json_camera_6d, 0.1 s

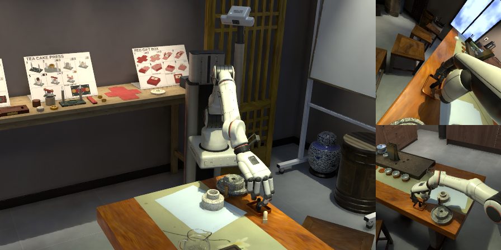R 282 294 1706, 3 95 30, 54 24 -81, 33, tips 22 39 177, 34 94 178, 9 94 178, -14 58 88, -31 56 80. Camera 926, 2 -93 -36
{"arm": {"position": [0.282, 0.294, 1.706], "rotation": [0.842, -0.183, 0.508, 0.539, 0.240, -0.808], "gripper": 0.033, "thumb": [0.022, 0.039, 0.177], "index": [0.034, 0.094, 0.178], "middle": [0.009, 0.094, 0.178], "ring": [-0.014, 0.058, 0.088], "little": [-0.031, 0.056, 0.080]}}

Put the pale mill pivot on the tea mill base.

{"arm": {"position": [0.282, 0.294, 1.706], "rotation": [0.842, -0.182, 0.507, 0.539, 0.240, -0.808], "gripper": 0.034, "thumb": [0.022, 0.039, 0.177], "index": [0.034, 0.094, 0.178], "middle": [0.009, 0.094, 0.178], "ring": [-0.014, 0.057, 0.093], "little": [-0.030, 0.056, 0.082]}}
